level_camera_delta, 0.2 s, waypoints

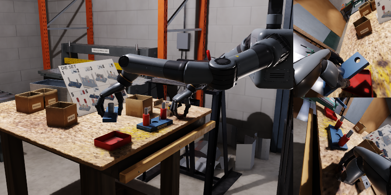R 176 475 1524, 0 100 0, -98 0 -19, 23, tips 16 24 123, 25 64 124, 6 65 124, -14 43 56. L -148 360 1193, 0 100 -1, 100 0 -2, 48, tips 17 -13 124, 26 -78 125, 6 -77 125, -15 -77 121. Base. Camera 499, 0 24 97, 100 0 0

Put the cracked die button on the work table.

R502499501500500500501t500499500i500501500m500501500r500499501 L502495501500500500485t503466492i498520496m500511497r500504499 B500500500
